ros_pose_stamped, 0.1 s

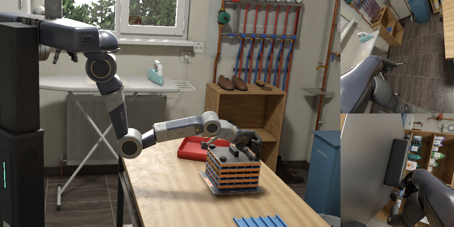R 511 -613 137, 19 -79 -58, 97 24 0, 22, tips 17 21 106, 17 72 108, 6 44 74, -10 40 66, -21 39 60. L 336 358 363, 0 0 -100, -100 0 0, 96, tips 15 12 123, 21 -106 124, 4 -106 125, -13 -107 122, -28 -104 102. Base. Camera -905 -1399 746, 72 63 -28, 67 -74 6
right_pose: {position: {x: 0.5111, y: -0.6133, z: 0.1370}, orientation: {x: 0.549, y: 0.700, z: -0.282, w: 0.360}}
right_gripper: {position: 0.0218}
right_thumb: {thumb_x: 0.0168, thumb_y: 0.0212, thumb_z: 0.1063}
right_index: {index_x: 0.0165, index_y: 0.0724, index_z: 0.1079}
right_middle: {middle_x: 0.0061, middle_y: 0.0436, middle_z: 0.0741}
right_ring: {ring_x: -0.0102, ring_y: 0.0399, ring_z: 0.0663}
right_little: {little_x: -0.0212, little_y: 0.0393, little_z: 0.0596}
left_pose: {position: {x: 0.3358, y: 0.3579, z: 0.3634}, orientation: {x: 0.707, y: -0.707, z: 0.000, w: 0.001}}
left_gripper: {position: 0.0960}
left_thumb: {thumb_x: 0.0150, thumb_y: 0.0120, thumb_z: 0.1231}
left_index: {index_x: 0.0211, index_y: -0.1057, index_z: 0.1242}
left_middle: {middle_x: 0.0040, middle_y: -0.1062, middle_z: 0.1253}
left_ring: {ring_x: -0.0125, ring_y: -0.1069, ring_z: 0.1215}
left_little: {little_x: -0.0281, little_y: -0.1044, little_z: 0.1022}
base: {forward: 0.0000, left: 0.0000, turn_left: 0.000}

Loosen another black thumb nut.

right_pose: {position: {x: 0.5117, y: -0.6132, z: 0.1316}, orientation: {x: 0.540, y: 0.690, z: -0.299, w: 0.379}}
right_index: {index_x: 0.0164, index_y: 0.0723, index_z: 0.1078}
right_middle: {middle_x: 0.0061, middle_y: 0.0436, middle_z: 0.0742}
right_ring: {ring_x: -0.0103, ring_y: 0.0400, ring_z: 0.0659}
right_little: {little_x: -0.0209, little_y: 0.0393, little_z: 0.0597}
left_pose: {position: {x: 0.3357, y: 0.3576, z: 0.3634}, orientation: {x: 0.707, y: -0.707, z: 0.000, w: 0.001}}
base: {forward: -0.0001, left: -0.0001, turn_left: 0.000}
